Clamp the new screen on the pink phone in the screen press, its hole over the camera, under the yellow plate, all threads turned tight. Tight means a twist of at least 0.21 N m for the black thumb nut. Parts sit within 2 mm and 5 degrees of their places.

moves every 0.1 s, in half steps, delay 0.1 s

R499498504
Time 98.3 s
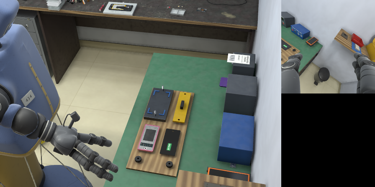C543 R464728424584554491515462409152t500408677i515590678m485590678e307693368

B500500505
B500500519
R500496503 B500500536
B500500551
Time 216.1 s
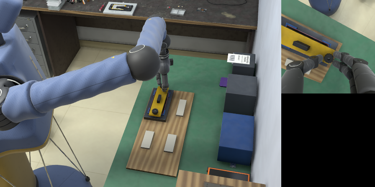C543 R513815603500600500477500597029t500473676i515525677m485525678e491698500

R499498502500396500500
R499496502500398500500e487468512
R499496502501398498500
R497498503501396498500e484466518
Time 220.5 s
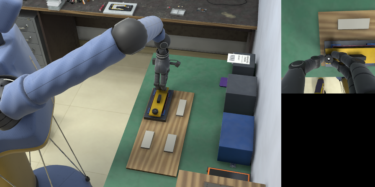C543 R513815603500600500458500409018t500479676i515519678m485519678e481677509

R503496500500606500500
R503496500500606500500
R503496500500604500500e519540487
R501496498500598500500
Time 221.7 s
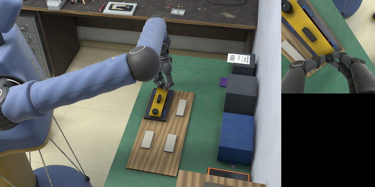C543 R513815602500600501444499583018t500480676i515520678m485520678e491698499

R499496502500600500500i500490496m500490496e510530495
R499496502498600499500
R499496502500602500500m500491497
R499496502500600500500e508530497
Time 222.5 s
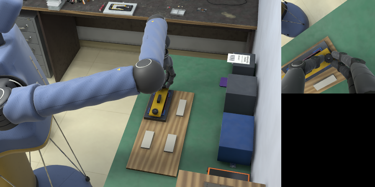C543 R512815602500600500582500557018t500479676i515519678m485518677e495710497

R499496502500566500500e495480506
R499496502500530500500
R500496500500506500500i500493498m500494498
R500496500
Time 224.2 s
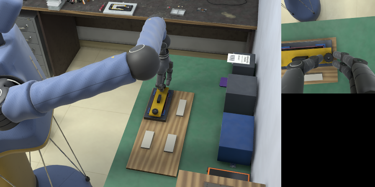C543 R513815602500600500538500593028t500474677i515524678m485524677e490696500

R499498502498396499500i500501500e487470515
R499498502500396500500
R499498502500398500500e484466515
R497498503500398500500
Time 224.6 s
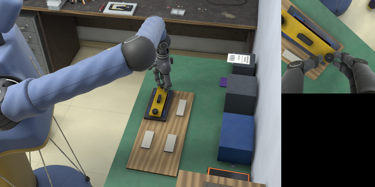C543 R513815602500600500455500589030t500473677i515525678m485526678e487689503

R497496503501398498500e483464520
R497496503501396498500
R497496503501396498500
R497498503498396499500e481468526
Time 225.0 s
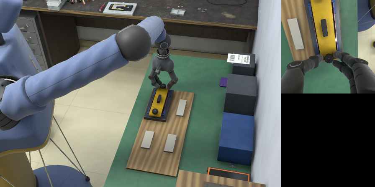C543 R513815603500600500406500534030t500473677i515526678m485526678e483681507

R497498503498398499500
R497498503500398500500e477464527
R499498502500398500500
R499496502501398498500
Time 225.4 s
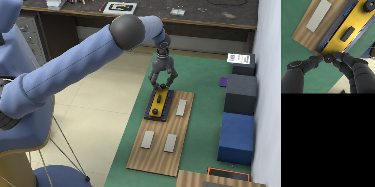C543 R513815603500600500408500460030t500473677i515526678m485526678e479673512

R496498502501396498500e475468529
R496498502500396500500
R497496503500398500500
R497498503501398498500e473470535
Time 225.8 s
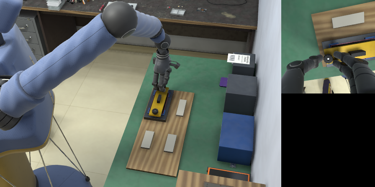C543 R513815603500600500453500412030t500473677i515526678m485526678e473665519

R497498500501398498500
R497498500501396498500
R497498500500396500500
R497498500498398499500e467476545
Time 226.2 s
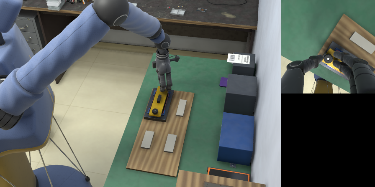C543 R513815603500600500536500407030t500473677i515526678m485526678e466658526

R496498502500398500500
R496496502501396498500
R497498500501398498500
R498498499500400500500e479490534
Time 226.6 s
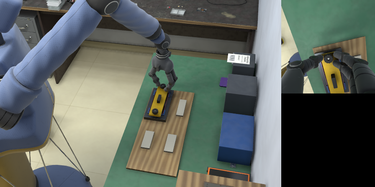C543 R513815603500600500586500449030t500473677i515526678m485526678e459653535

R498498499500414500500e492500519
R499496502500450500500
hold
hold
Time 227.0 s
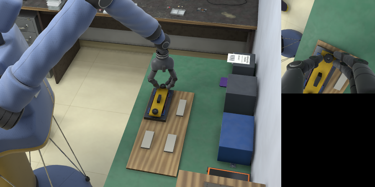C543 R513815603500600500599500514030t500473677i515526678m485526678e455651539

hold
R497498500t500505500i500496500m500495500e513510488
R496498499500502500500e520512480
Rt500505500i500496500m500495500e521512478
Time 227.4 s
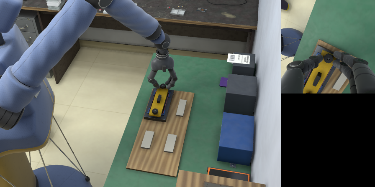C543 R512815603500600500599500515029t500474677i515525678m485525678e455651539

R497498500500510500500t500505500i500496500m500495500e523514480
R496498505500544500500t500501500i500496500e544534451
R499498504500580500500t500502499i500499500m500498499e573558418
R500498503500598500500t500506498i500496499m500495498e571564423
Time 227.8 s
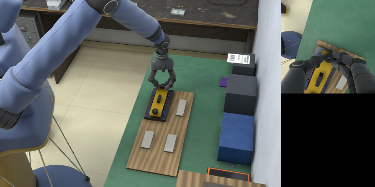C543 R512815603500600500600500501020t500478677i515522678m485520679e461654531

R500498503500604500500t500511496i500494498m500492497
R499498504498606499500t500513495i500493497m500492497
R499498504497606500500t500514495i500493497m500492497
R502498504499606502500
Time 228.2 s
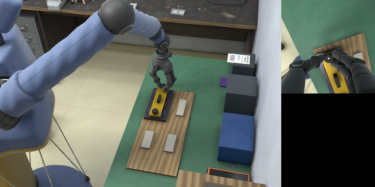C543 R512815603500600500574500433018t500478677i515520678m485519678e472665518

R503498503500604500500e531542473
R503498500500606500500
R503498500500606500500i500493498
R503498500500606500500e525540480
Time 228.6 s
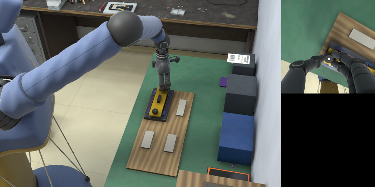C543 R513815603500600500506500400018t500479677i515520677m485519678e479673512

R503496500500604500500
R503496500500604500500
R503498497499606502500
R503498497499606502500e519540487
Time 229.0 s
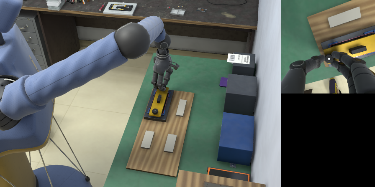C543 R513815603500600501434501425018t500479676i515520678m485519678e484682507

R501498498500604500500
R500496497498598499500
R500498497500592500500e508518497
R498498499500592500500t500511496m500489497
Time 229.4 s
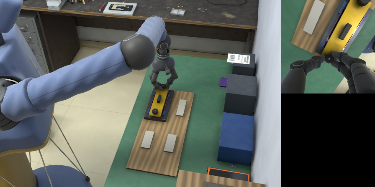C543 R513815603500600501402500482018t500480676i515520678m485520678e488690503

R498496499500596500500
R498498499499598502500e513534490
R498498499499600502500
R497498500500600500500
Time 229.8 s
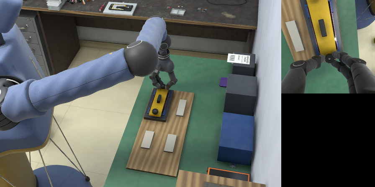C543 R513815602500600500418500557018t500481676i515521678m485520678e490694501

R497498500500600500500e512534489
R497498500500600500500
R499496502500600500500t500509496i500491497m500490496
R499496502500600500500e510532498
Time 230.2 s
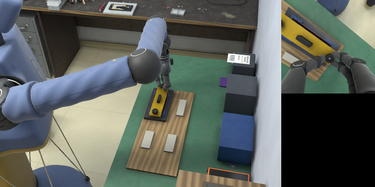C543 R513815602500600500478500597018t500481676i515521678m485520678e492701498

R497498503500600500500
R497496503500600500500
R499496502500600500500t500511496i500491497m500491497e507528501
R500496503500600500500
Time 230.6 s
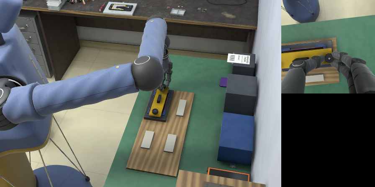C543 R512815602500600500540500591018t500480676i515521678m485519678e494708497

R500496503500596500500
R500496503500590500500e500500503
R500496503500566500500e494474508
R502496501500532500500
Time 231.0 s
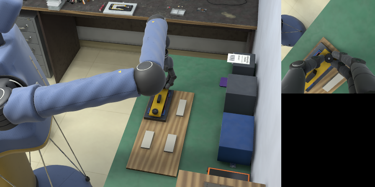C543 R512815602500600500594500535018t500479677i515520678m485518678e495712497

hold
hold
R500496500498496499500t500509497i500495498m500495498e496484505
R500496500498492499500t500503499i500499499m500499499e495478506
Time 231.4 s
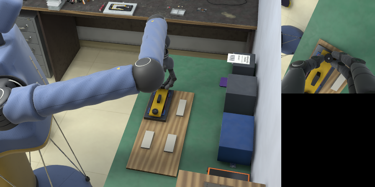C543 R512815603500600500598500521018t500478677i515519677m485518678e494710497

R502496501501484498500t500499500i500501500m500501500e495480503
R502494501501472498500t500498500i500502500m500502500
R502494501500442500500t500497500i500503500m500504500
R502496501498416499500t500497500i500504500m500505500e494478510
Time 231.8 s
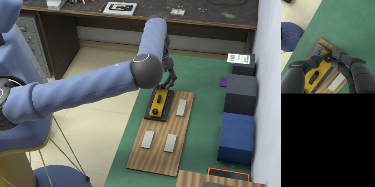C543 R512815602500600500596500529021t500477677i515521678m485519677e493705498

R500498503500404497500
R497498503501400498500i500501500e491470508
R499498502500400500500i500501500m500502500
R499496502498402499500
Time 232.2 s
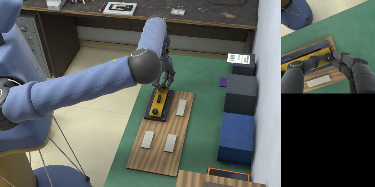C543 R513815602500600500555500584028t500473677i515524678m485523678e491700499

R497498503498400499500e488470514
R499498502498398499500m500501500
R499498502500398500500e485466514
R497496503500398500500
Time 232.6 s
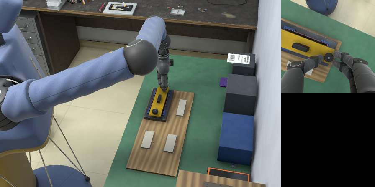C543 R513815602500600500484500599029t500473677i515525678m485525678e489692502

R499496502500398500500
R499498502500396500500e484466518
R499498502501396498500
R497496503500398497500
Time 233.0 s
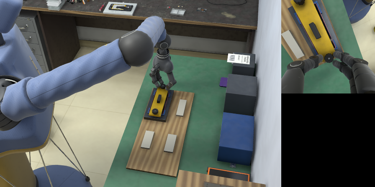C543 R513815602500600500421500561029t500473677i515525678m485525678e485685505

R497498503498398499500e481466526
R497498503500396500500
R497498503500396500500e478464526
R497498503501398498500
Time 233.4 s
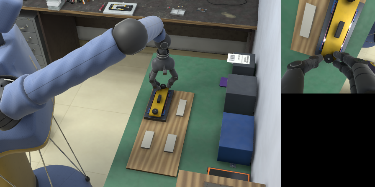C543 R513815603500600500401500489029t500473677i515525678m485525678e481676510

R497496503501398498500
R497498500500398500500e475468529
R497498500498396499500
R495498503500396497500
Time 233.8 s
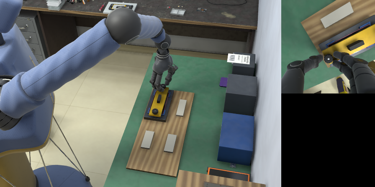C543 R513815603500600500435500424029t500473677i515525678m485525678e475668515

R496496502501398498500e474470533
R497496500500398500500
R499498502500396500500
R497498503500398500500e472476539
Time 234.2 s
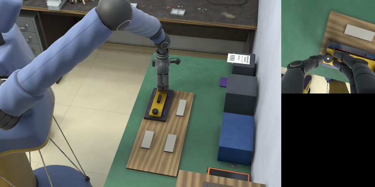C543 R513815603500600500506500400029t500473677i515525678m485525678e469661523

R497498500500398500500
R496496502501398498500
R497498500501396498500e469480542
R498498499500398500500
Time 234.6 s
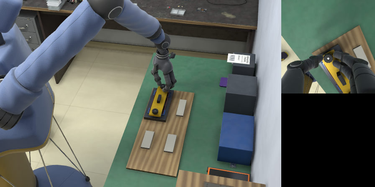C543 R513815603500600500573500432029t500473677i515525678m485525678e462655531

R497498500500398500500
R497498500500402500500e485496524
R497498500501426498500e498502509
R500498500501466498500
